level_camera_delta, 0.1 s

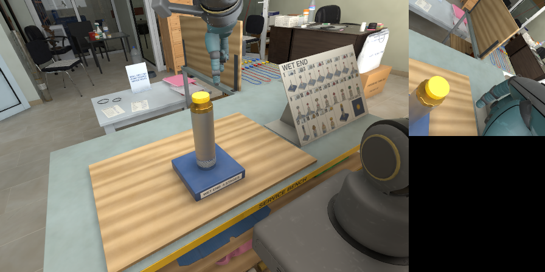R 20 137 429, 0 100 0, 18 0 98, 44, tips 13 1 104, 12 78 105, 6 36 62. Base. Camera 1273, -4 56 83, 100 7 0

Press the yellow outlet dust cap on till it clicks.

done
